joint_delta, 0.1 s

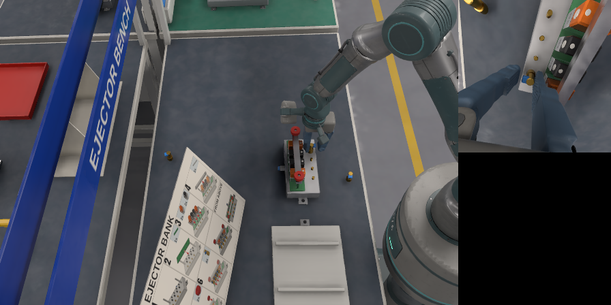R joints 31 36 120 3 23 47, 430 -233 63, 2 1 -100, 99 16 2, 28. Torso joints 269. Base. Camera 469 581 1227, 15 -54 -83, -98 -18 -6

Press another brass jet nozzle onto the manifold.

R500494501500505500500 B500500500
